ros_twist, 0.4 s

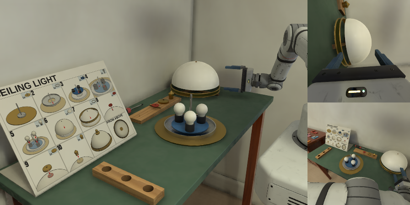R 598 -527 90, 95 31 -2, 3 -1 100, 100. Base. Camera -10 744 497, 61 -70 -37, -76 -65 -1

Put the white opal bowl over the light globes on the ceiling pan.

twist: {linear: {x: 0.000, y: -0.008, z: -0.002}, angular: {x: -0.02, y: -0.04, z: -0.03}}
gripper: {position: 0.100}
cmd_vel: {linear: {x: 0.000, y: 0.000}, angular: {z: 0.000}}
